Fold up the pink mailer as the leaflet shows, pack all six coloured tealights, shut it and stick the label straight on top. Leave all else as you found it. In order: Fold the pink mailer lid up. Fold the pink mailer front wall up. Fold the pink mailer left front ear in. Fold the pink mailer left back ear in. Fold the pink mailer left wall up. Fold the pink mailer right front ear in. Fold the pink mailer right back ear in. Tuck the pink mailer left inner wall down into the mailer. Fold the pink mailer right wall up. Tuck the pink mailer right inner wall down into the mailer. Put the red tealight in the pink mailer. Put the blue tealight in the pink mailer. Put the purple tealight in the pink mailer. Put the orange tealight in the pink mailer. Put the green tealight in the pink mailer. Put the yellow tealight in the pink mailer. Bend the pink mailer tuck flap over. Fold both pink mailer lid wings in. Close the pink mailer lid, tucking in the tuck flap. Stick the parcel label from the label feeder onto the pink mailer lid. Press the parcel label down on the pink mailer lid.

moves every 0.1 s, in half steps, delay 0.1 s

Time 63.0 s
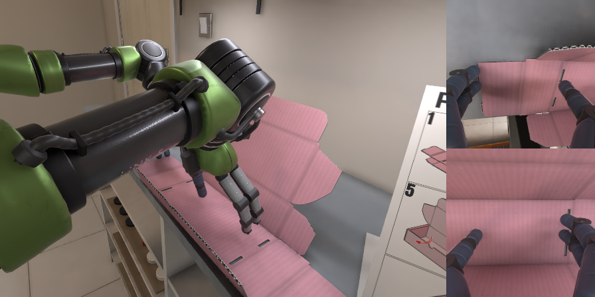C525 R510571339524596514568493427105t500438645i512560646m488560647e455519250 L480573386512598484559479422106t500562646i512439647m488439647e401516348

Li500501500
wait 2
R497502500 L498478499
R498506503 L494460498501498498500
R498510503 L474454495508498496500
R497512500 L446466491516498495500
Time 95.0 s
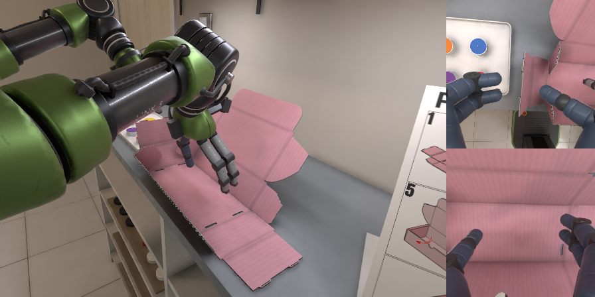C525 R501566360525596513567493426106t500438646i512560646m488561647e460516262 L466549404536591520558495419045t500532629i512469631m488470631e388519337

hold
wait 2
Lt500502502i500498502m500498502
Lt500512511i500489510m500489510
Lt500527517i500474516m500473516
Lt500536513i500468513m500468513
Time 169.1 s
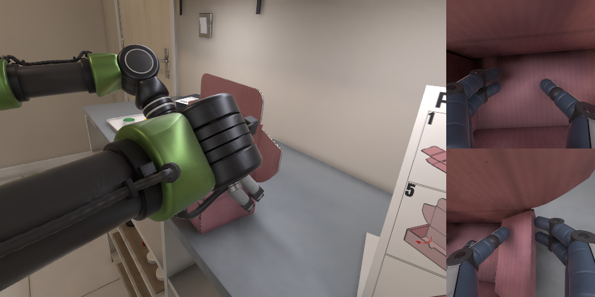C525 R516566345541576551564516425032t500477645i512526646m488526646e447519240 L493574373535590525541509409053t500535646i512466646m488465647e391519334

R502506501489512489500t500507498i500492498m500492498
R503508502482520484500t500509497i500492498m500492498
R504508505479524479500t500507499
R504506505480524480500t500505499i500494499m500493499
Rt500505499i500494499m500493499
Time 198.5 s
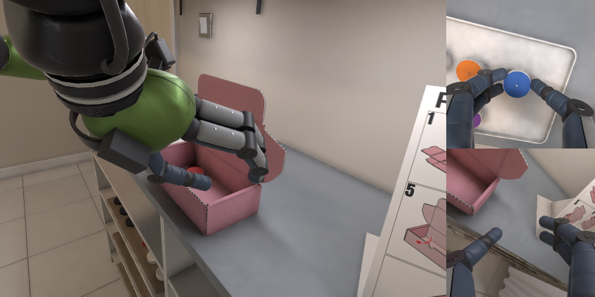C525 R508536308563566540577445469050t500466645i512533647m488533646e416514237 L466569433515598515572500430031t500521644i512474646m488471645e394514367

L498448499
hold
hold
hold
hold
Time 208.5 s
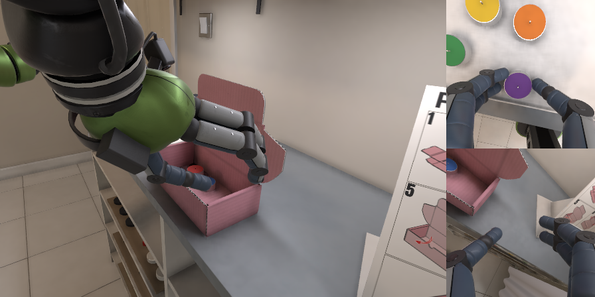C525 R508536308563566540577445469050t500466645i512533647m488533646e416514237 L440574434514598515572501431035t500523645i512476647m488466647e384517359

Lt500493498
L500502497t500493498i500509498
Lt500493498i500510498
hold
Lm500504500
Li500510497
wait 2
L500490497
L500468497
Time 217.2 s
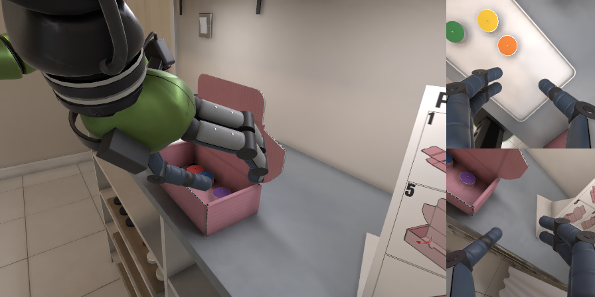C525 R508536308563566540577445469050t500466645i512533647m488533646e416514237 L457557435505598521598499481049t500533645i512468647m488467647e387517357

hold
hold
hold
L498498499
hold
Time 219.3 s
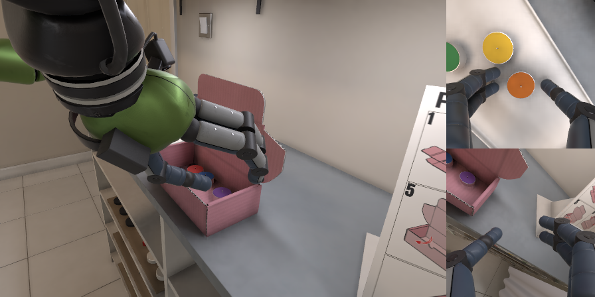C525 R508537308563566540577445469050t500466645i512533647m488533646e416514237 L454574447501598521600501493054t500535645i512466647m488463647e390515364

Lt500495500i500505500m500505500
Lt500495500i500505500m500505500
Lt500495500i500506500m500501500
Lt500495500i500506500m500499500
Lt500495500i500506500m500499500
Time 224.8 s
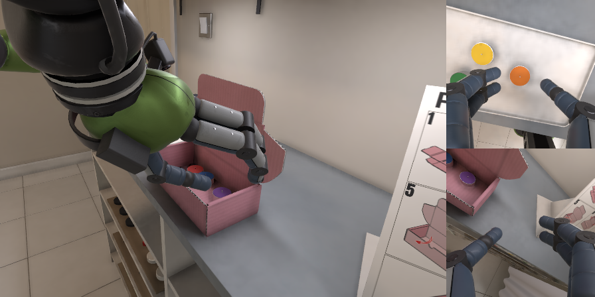C525 R508536308563566540577445469050t500466645i512533647m488533646e416514237 L453565441514598515572500430055t500537646i512465647m488465647e391513370

L500552497
L498534499
hold
hold
hold
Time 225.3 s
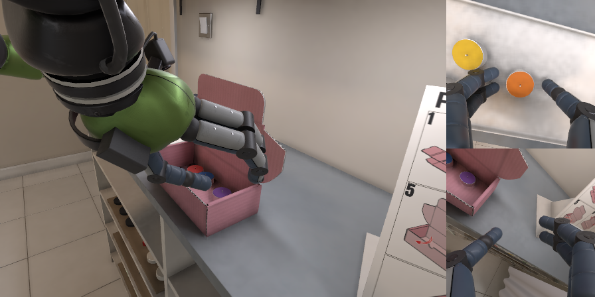C525 R508536308563566540577445469050t500466645i512533647m488533646e416514237 L453574441514598515572500430058t500538646i512463647m488464647e391513370

Lm500499500
hold
Lt500496500i500504500m500504500
Lt500495500i500505500m500505500
Lt500495500i500505500
Lt500494500i500505500
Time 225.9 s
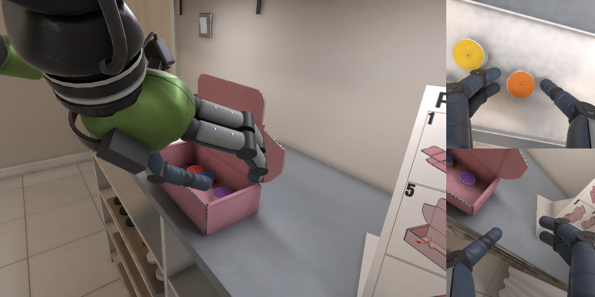C525 R508536308563566540577445469050t500466645i512533647m488533646e416514237 L453574441514598515572501430052t500535646i512466647m488465646e391513370

Lt500495500i500505500m500505501
Lt500494500i500505500
Lt500494500i500505500
Lt500494500i500505500m500505500
Lt500494500i500505500m500506500
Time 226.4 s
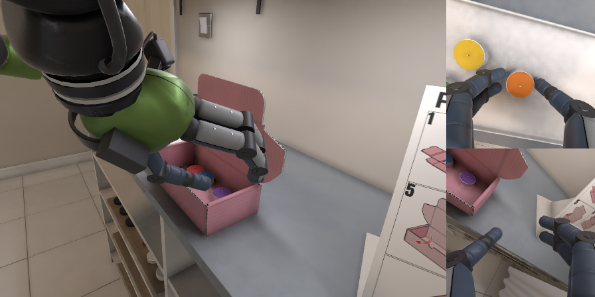C525 R508536308563566540577445469050t500466645i512533647m488533646e416514237 L453574441514598515572501430039t500526646i512473647m488467647e391513370

Lt500494500i500505500
Lt500499500i500501500m500506500
Lm500506500
hold
Lm500506499
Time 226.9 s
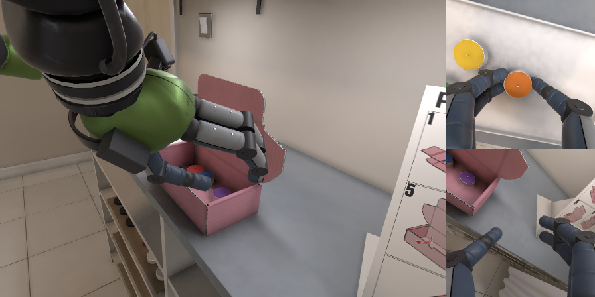C525 R508536308563566540577445469050t500466645i512533647m488533646e416514237 L453574441514598515572501430033t500524646i512475647m488472647e391513370

Lm500506500
Lt500498500m500501500
Lt500494498i500504499m500502499
Lt500491497i500506498m500505499
Lt500490497i500508498m500507499
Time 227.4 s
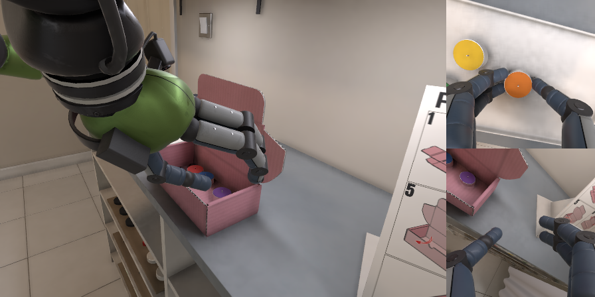C525 R508536308563566540577445469050t500466645i512533647m488533646e416514237 L453574441514598515572501430032t500523646i512475647m488473646e391513370

Lt500491497m500508499
hold
hold
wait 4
L498498496
L498478496
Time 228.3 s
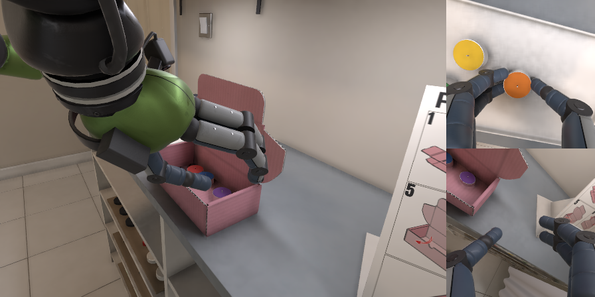C525 R508536308563566540577445469050t500466645i512533647m488533646e416514237 L453574441514598515572501430030t500521645i512476647m488473646e391513370

L500454497
L500418497
L500398497
L500416497
hold
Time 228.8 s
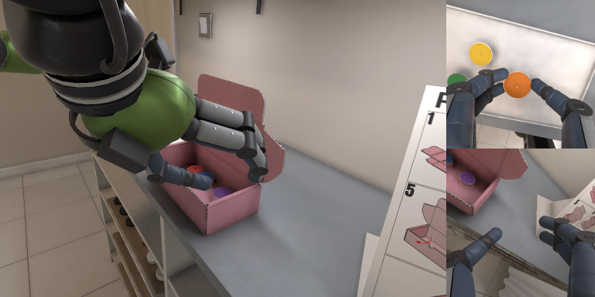C525 R508536308563566540577445469050t500466645i512533647m488533646e416514237 L453562441514598515572500430030t500521645i512476647m488473647e391513369

L498480499
hold
hold
hold
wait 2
L511494456502502497500
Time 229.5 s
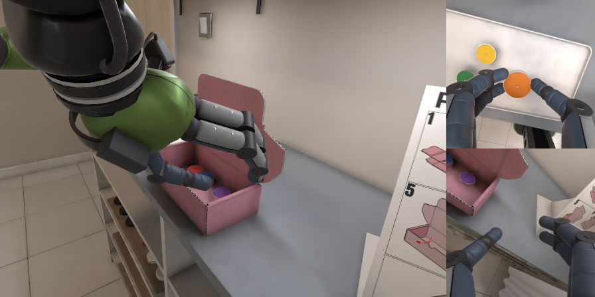C525 R508536308563566540577445469050t500466645i512533647m488533646e416514237 L453558441514598515572500430030t500521645i512476647m488473647e391513370

L524490413504506495500
L536488374504508495500
L540486362504508495500
L541486358504508495500
L540486359505508494500
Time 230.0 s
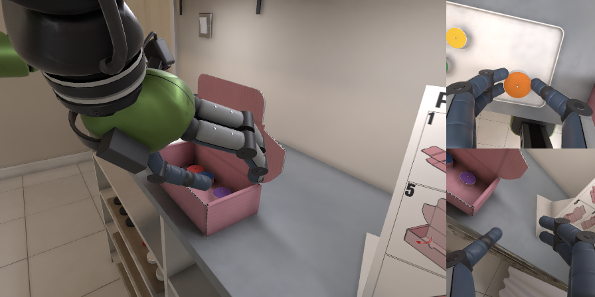C525 R508536308563566540577445469050t500466645i512533647m488533646e416514236 L459557423517597517569500428030t500521645i512476647m488473647e388517359

L540486359505510494500
L540486359505510494500
L540488359504510495500
L541488360504508495500
L549494366504508498500
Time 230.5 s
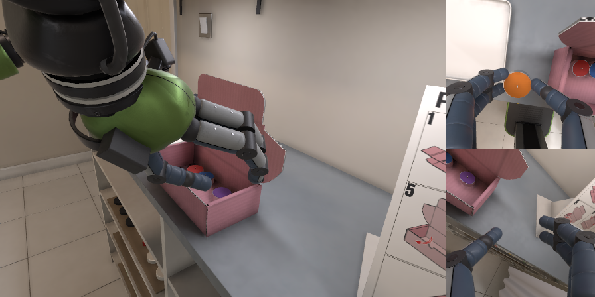C525 R508536308563566540577445469050t500466645i512533647m488533646e416514237 L468554395521596519565501424030t500521645i512476647m488473647e380519345

L560504372506506505500
L576516384509504512500
L587528396511502519500
L579544417510502520500
L562556442507500518500t500493498i500508498m500508498
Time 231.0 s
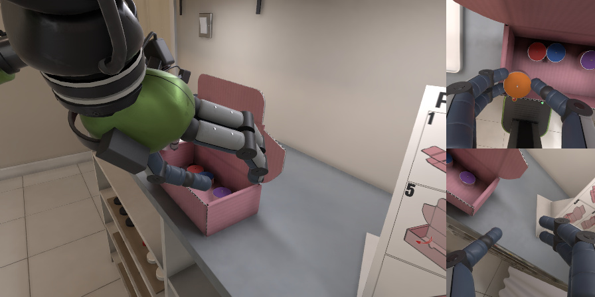C525 R508536308563566540577445469050t500466645i512533647m488533646e416514237 L482557372515596524562510422030t500521645i512476647m488473647e381519343

L533568470500500513500
L510574493498500509500
L498570503
L496556505
L498536503
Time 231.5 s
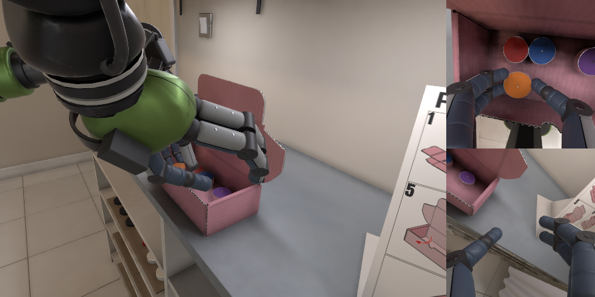C525 R508536308563566540577445469050t500466645i512533647m488533646e416514237 L487570368507596525561516422030t500522645i512476647m488473647e389518345

hold
L498506499
hold
hold
hold
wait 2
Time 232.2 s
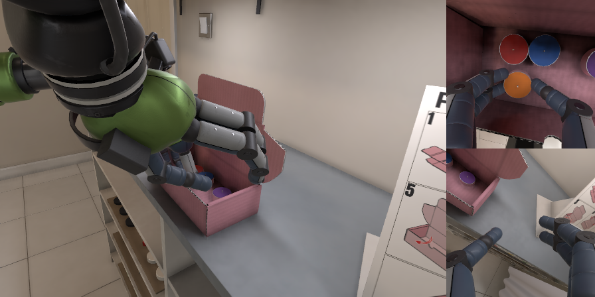C525 R508536308563566540577445469050t500466645i512533647m488533646e416514237 L487574368507597525561516422030t500522645i512476647m488473647e389518345

L497498500
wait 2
Lt500496499i500504499m500504499
Lt500501500i500501500m500501500
Lt500501500i500498500m500498500
Lt500502500i500497500m500497500
Lt500503500i500496500m500496500
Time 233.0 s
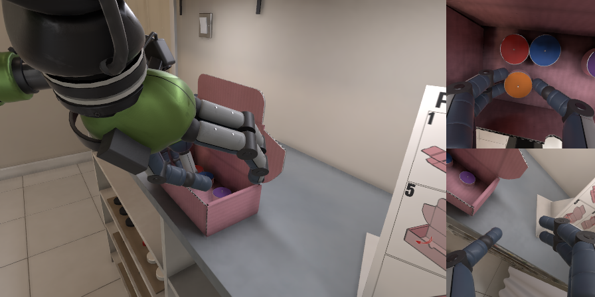C525 R508537308563566540577445469050t500466645i512533647m488533646e416514237 L487574368507597525561516422033t500524646i512475647m488472647e389518345

Lt500510500i500493500m500493500
Lt500509500m500495500
Li500496500m500499500
hold
hold
hold
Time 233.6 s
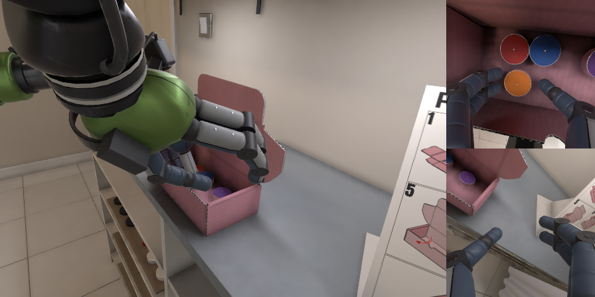C525 R508537308563566540577445469050t500466645i512533647m488533646e416514237 L487573368507597525561516422049t500533645i512468647m488467647e389518345

Lt500501500
L498488499
L498470499
L498442496500500497500
L500412490502500494500
L482404504501498488500
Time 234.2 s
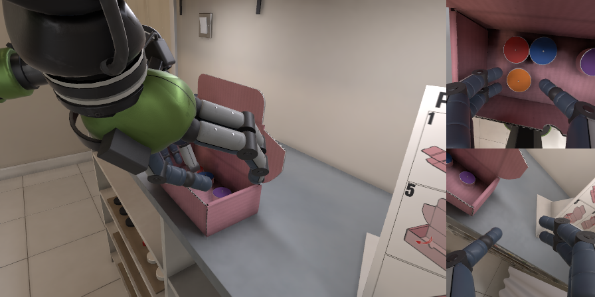C525 R508537308563566540577445469050t500466645i512533647m488533646e416514237 L487568368508596525561515422049t500534645i512468647m488467647e389518345

L449418537496496482500
L418440571491494478500
L401458593488492476500
L403470607490490480500
L410486618493488490500
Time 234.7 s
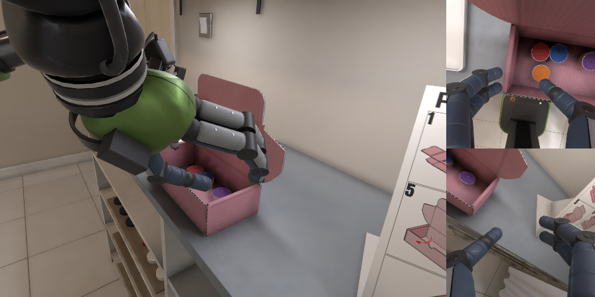C525 R508536308563566540577445469050t500466645i512533647m488533646e416514237 L476554378520596521565504424049t500534645i512468647m488467647e379519343

L420496625495486496500
L424504628496486502500
L426508630496486505500
L425508631498486506500
L425508631498486506500
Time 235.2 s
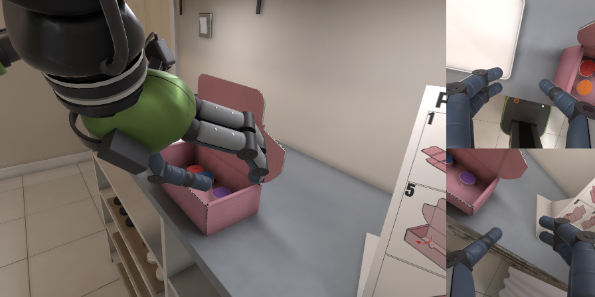C525 R508537308563566540577445469050t500466645i512533647m488533646e416514237 L460554402521596519571499430049t500534645i512468647m488467647e377519343

L425506631496486505500
L426506632496486505500
L426506632498486503500
L428506631499488504500
L426506630499488504500
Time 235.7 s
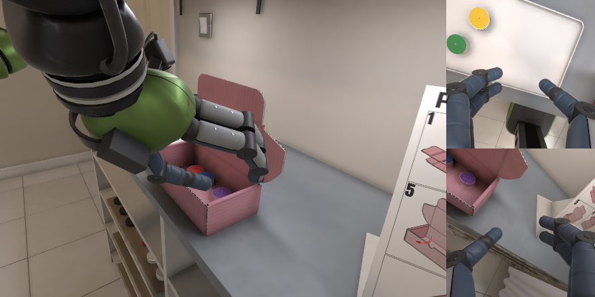C525 R508536308563566540577445469050t500466645i512533647m488533646e416514237 L446556429516597518577499437049t500534645i512468647m488467647e382518353

L426506630498486506500
L426506630496486505500
L437504608498488503500
L458500568
hold
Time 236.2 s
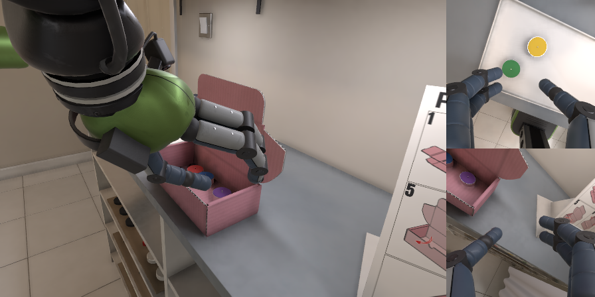C525 R508536308563566540577445469050t500466645i512533647m488533646e416514237 L432557453513598517582499443049t500534645i512468647m488467647e385514370

hold
hold
hold
hold
hold
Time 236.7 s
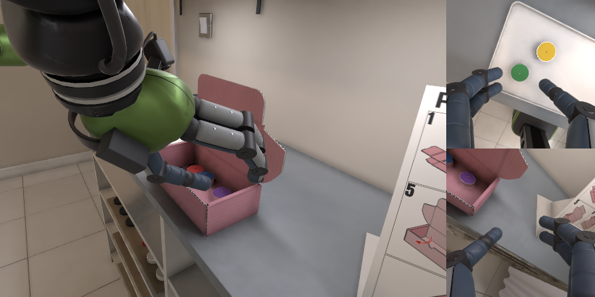C525 R508536308563566540577445469050t500466645i512533647m488533646e416514237 L430557455512598517583500444049t500534645i512468647m488467647e385513373

L500532500t500504500i500496500m500496500
L500562500i500495500
L501578498m500496500
L501574498
L500562497
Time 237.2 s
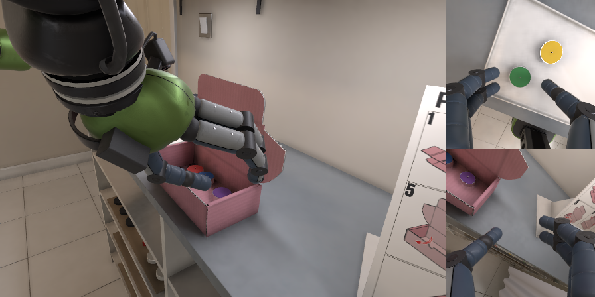C525 R508536308563566540577445469050t500466645i512533647m488533646e416514237 L430566456512598517583500444057t500538645i512464647m488464647e385513373

L498550499
L498534499
hold
hold
hold
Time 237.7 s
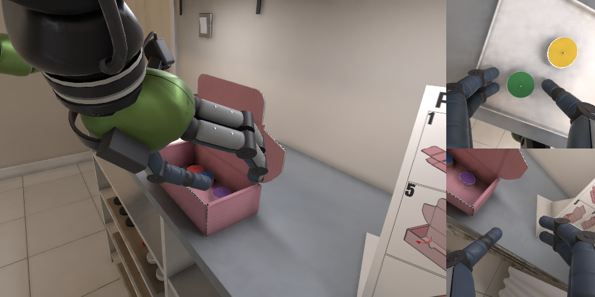C525 R508536308563566540577445469050t500466645i512533647m488533646e416514237 L430574456512598518583500444057t500538645i512463647m488464646e385513373

hold
Lt500496500i500504500m500504500
Lt500495500i500505500m500505500
Lt500495500i500505500
Lt500495500i500505500
Lt500495500i500505500m500505500
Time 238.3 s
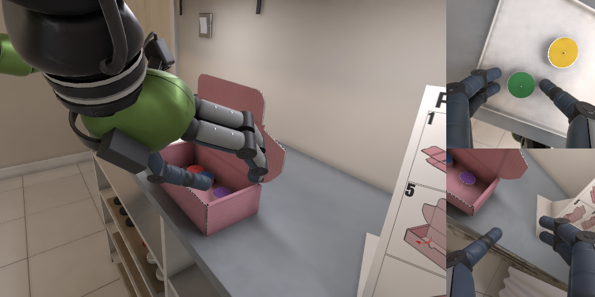C525 R508536308563566540577445469050t500466645i512533647m488533646e416514237 L430574456512598518583500444051t500534645i512467647m488465646e385513373

Lt500495500i500505500
Lt500495500i500506500
Lt500495500i500506500m500505500
Lt500495500i500505500
Lt500495500i500506500
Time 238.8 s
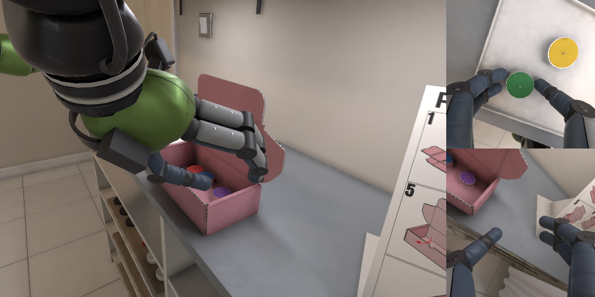C525 R508536308563566540577445469050t500466645i512533647m488533646e416514237 L430574456512598518583500444038t500526646i512475647m488467646e385513373

Lt500499500i500502500m500504501
Li500501500m500504501
Lm500505500
Lm500505500
Lm500506500
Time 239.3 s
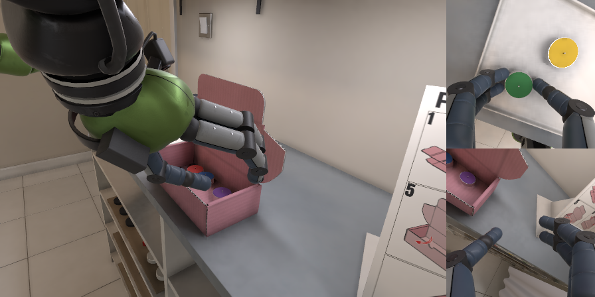C525 R508536308563566540577445469050t500466645i512533647m488533646e416514237 L430574456512598518583500444035t500525646i512476647m488470647e385513373

hold
Lm500505500
Lm500505500
Lm500505500
Lt500497499i500503499m500502500
Lt500494498i500506498m500504499
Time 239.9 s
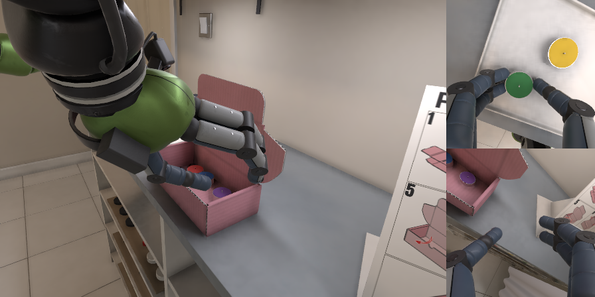C525 R508536308563566540577445469050t500466645i512533647m488533646e416514237 L430574456512598518583500444033t500525646i512476647m488474647e385513374

Lt500490497i500508497m500506498
Li500508498m500507498
hold
hold
hold
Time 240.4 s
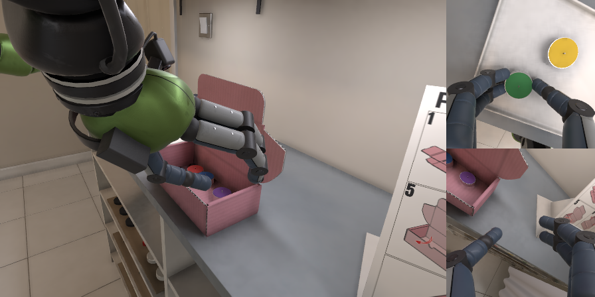C525 R508536308563566540577445469050t500466645i512533647m488533646e416514237 L430574456512598518583500444030t500523645i512478647m488474646e385513373

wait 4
L501496496
L501478496
L500452497
L498418499500500500500
L497398498
L498416496
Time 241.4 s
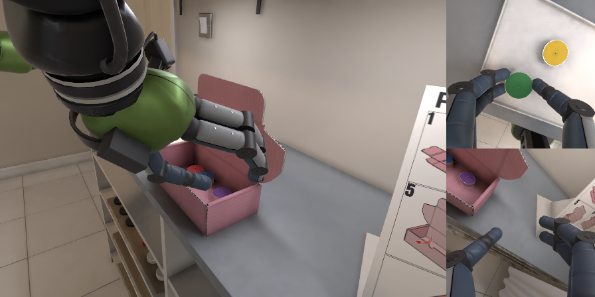C525 R508536308563566540577445469050t500466645i512533647m488533646e416514237 L431567456512598518583500444030t500523645i512478647m488474646e385513373

hold
L500480497
hold
hold
hold
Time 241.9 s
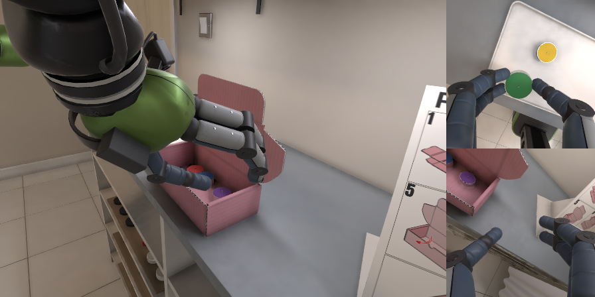C525 R508536308563566540577445469050t500466645i512533647m488533646e416514237 L430558456512598517583500444030t500523645i512478647m488474646e385513373

L520494460501504498500
L541492420501508498500
L559490387502510497500
L565490376504512498500
L566488371505512496500
L567490373504512495500
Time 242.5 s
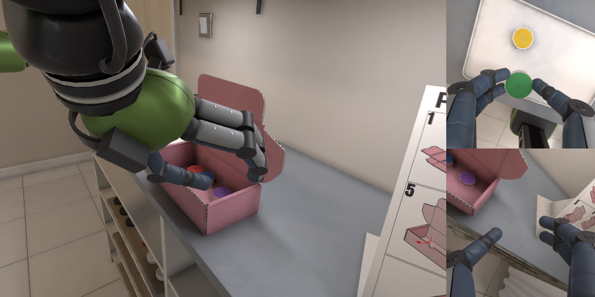C525 R508536308563566540577445469050t500466645i512533647m488533646e416514237 L438557442514597518580500440030t500523645i512478647m488474646e384516363

L564490373504512495500
L566490374502514497500
L564490373502514497500
L567490373501514496500
L566490371502512494500
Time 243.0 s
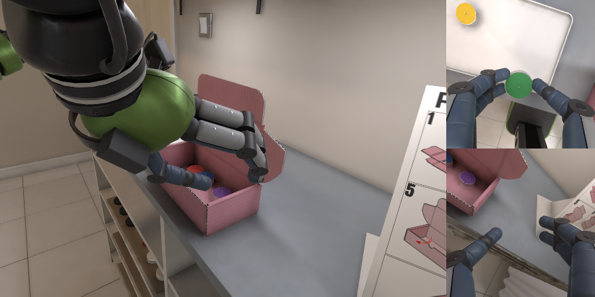C525 R508536308563566540577445469050t500466645i512533647m488533646e416514237 L452555418517597520575501434030t500523645i512478647m488474646e381519349

L566490374502512494500
L564490373504512495500
L566490374504512495500
L568494375502512497500
L572500379500514497500
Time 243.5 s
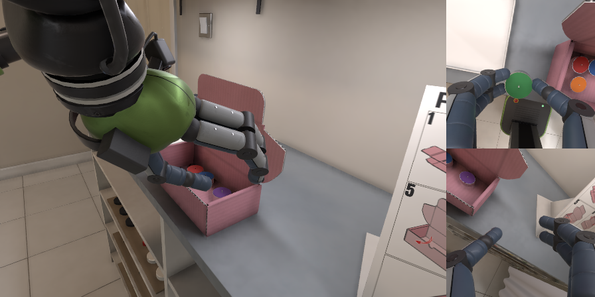C525 R508536308563566540577445469050t500466645i512533647m488533646e416514237 L466554393521596521569501428030t500523645i512478647m488474646e376519342

L580510385497514500500
L588518391495514504500
L592522397494512505500
L593526402494512505500
L578538418494510505500
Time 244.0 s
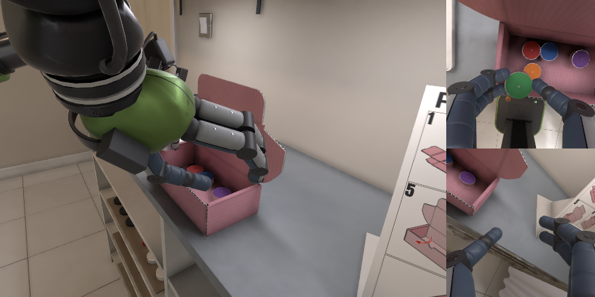C525 R508536308563566540577445469050t500466645i512533647m488533646e416514237 L482556370521596518562501422030t500523645i512478647m488474646e380519343

L559552439494508505500
L535568464494504505500
L517574481494502505500
L508568493
L501554498
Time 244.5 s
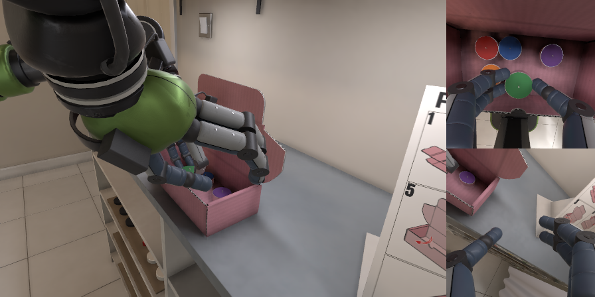C525 R508537308563566540577445469050t500466645i512533647m488533646e416514237 L494566359518598513559500419030t500523645i512478647m488474646e390518345

L498534499
L497518500
hold
hold
Lt500493498i500507498m500505499
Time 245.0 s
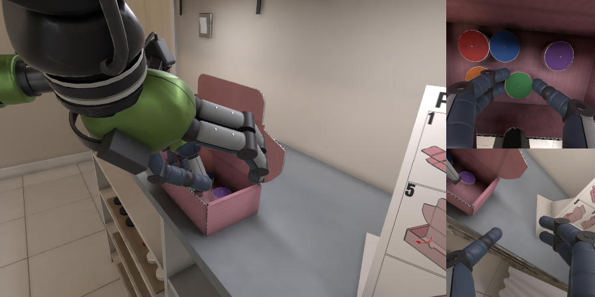C525 R508537308563566540577445469050t500466645i512533647m488533646e416514237 L494574359517598512559500419030t500523645i512478647m488474646e390518345

Lt500495499i500505499
Lt500496499i500504499m500503500
Lt500499500i500501500m500501500
Lt500501500i500499500m500499500
Lt500502500i500498500m500498500
Lt500503500i500497500m500497500
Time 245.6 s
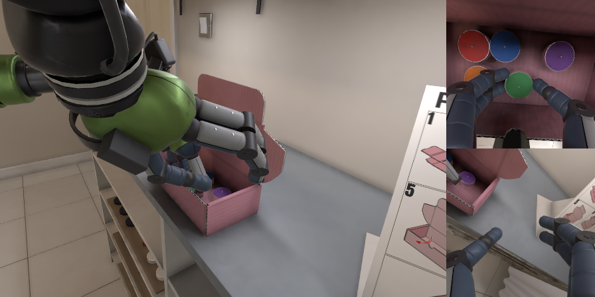C525 R508537308563566540577445469050t500466645i512533647m488533646e416514237 L494574359517598512559500419033t500525645i512476647m488473646e390518345

Lt500504500i500496500m500496500
Lt500507500i500492500m500493500
Lt500506500
Lm500497500
Lt500502500m500500501
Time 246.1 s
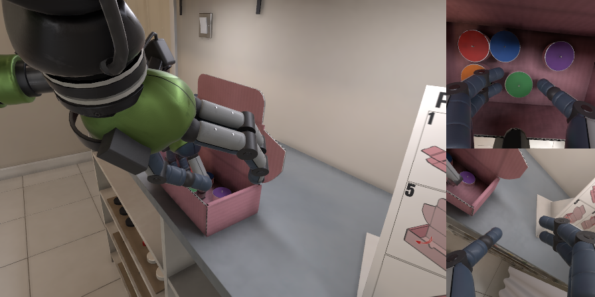C525 R508537308563566540577445469050t500466645i512533647m488533646e416514237 L494574359517598512559500419047t500532645i512469647m488467646e390518345

Lm500501500
hold
L498496499
L498480499
L498458499
L496428499502500497500
L488406503505500494500
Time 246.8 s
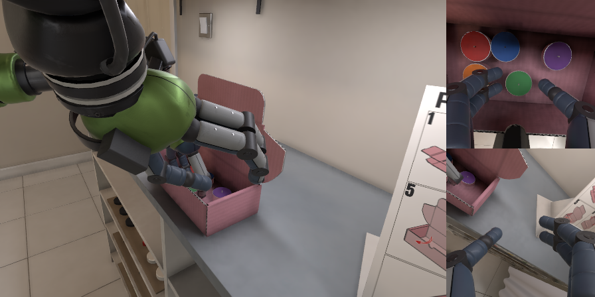C525 R508537308563566540577445469050t500466645i512533647m488533646e416514237 L494571359517598512559500419049t500533645i512468647m488468646e390518345

L464414528506498492500
L438434558506496492500
L416456584505494494500
L406466597505494494500
L405474601506494495500
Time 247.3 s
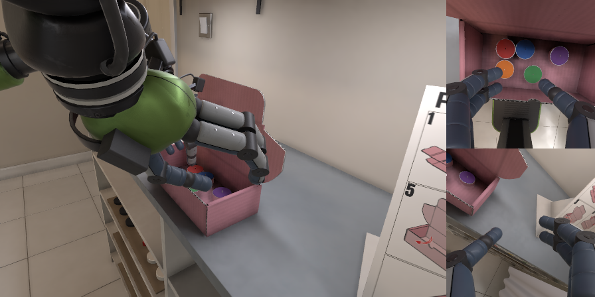C525 R508537308563566540577445469050t500466645i512533647m488533646e416514237 L487557366522596516560500420049t500533645i512468647m488468646e383519344

L411478606505494496500
L425488614504494498500
L440496625502494501500
L449504632498494503500
L454506636496494505500
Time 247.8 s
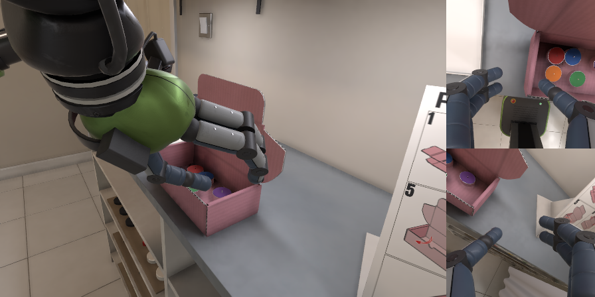C525 R508536308563566540577445469050t500466645i512533647m488533646e416514237 L470553387524595518563499422049t500533645i512468647m488468646e377519342

L454506636496492505500
L454506636499492504500
L455506634499492504500
L455506634499494504500
L455506634498494506500
